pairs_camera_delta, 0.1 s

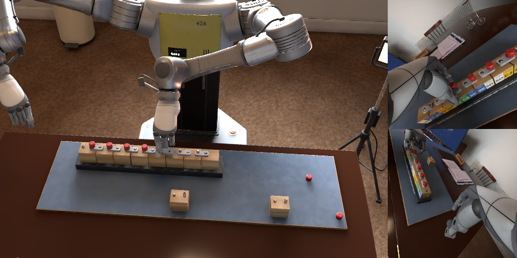R -492 -24 1309, 0 69 72, 59 59 -56, 16, tips 16 28 123, 17 74 124, 6 47 80, -11 43 71. L -94 52 1345, -1 72 69, 7 -69 72, 5, tips 17 -36 122, 19 -65 123, 7 -48 68, -11 -46 60. Base. Camera 1116, 1 -69 -72

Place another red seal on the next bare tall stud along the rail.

R: position x=+0 y=+0 z=+0 grip=+1 thumb thumb_x=+0 thumb_y=+0 thumb_z=+0 index index_x=+0 index_y=+0 index_z=-1 middle middle_x=+0 middle_y=+0 middle_z=+0 ring ring_x=+0 ring_y=+0 ring_z=+0 | L: position x=+0 y=+5 z=+5 grip=-5 thumb thumb_x=+0 thumb_y=-5 thumb_z=-2 index index_x=+1 index_y=+5 index_z=-2 middle middle_x=+0 middle_y=+0 middle_z=+0 ring ring_x=+0 ring_y=+0 ring_z=+0
